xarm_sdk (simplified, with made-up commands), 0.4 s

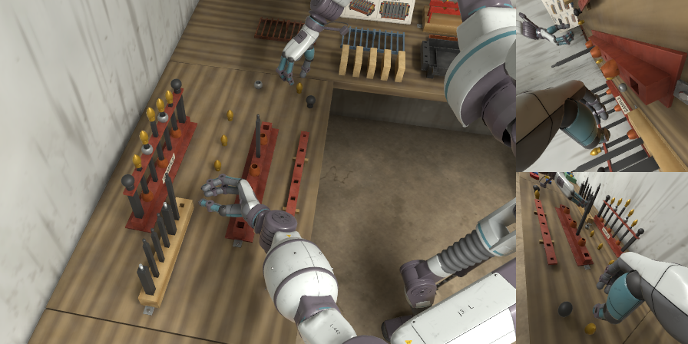R 409 -702 115, 0 0 -100, 93 38 0, 34, tips 21 31 153, 33 85 155, 9 85 155. L 749 -238 114, 92 -33 -20, 34 94 1, 19, tips 22 -38 153, 34 -77 154, 9 -78 154. Camera 724 554 1172, -9 -63 -77, -99 15 0
right.set_servo_cartesian([408.7, -702.2, 114.9, 179.9, 0.2, 112.3])
right.set_gripper_position(239)
right.move_thumb(21.4, 31.0, 153.4)
right.move_index(33.3, 84.9, 155.0)
right.move_middle(9.1, 84.9, 154.8)
left.set_servo_cartesian([748.7, -238.0, 114.4, 177.5, 78.7, 157.6])
left.set_gripper_position(133)
left.move_thumb(21.7, -38.5, 153.1)
left.move_index(33.5, -77.3, 154.5)
left.move_middle(9.0, -77.6, 154.5)

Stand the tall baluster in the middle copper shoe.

right.set_servo_cartesian([408.5, -702.4, 114.6, 179.9, 0.2, 112.3])
right.set_gripper_position(242)
right.move_thumb(21.3, 30.8, 153.4)
right.move_index(33.3, 84.8, 155.0)
right.move_middle(9.0, 85.5, 154.8)
left.set_servo_cartesian([811.2, -220.4, 114.8, 177.4, 78.7, 157.9])
left.set_gripper_position(132)
left.move_thumb(21.6, -38.6, 153.1)
left.move_middle(9.0, -77.3, 154.4)
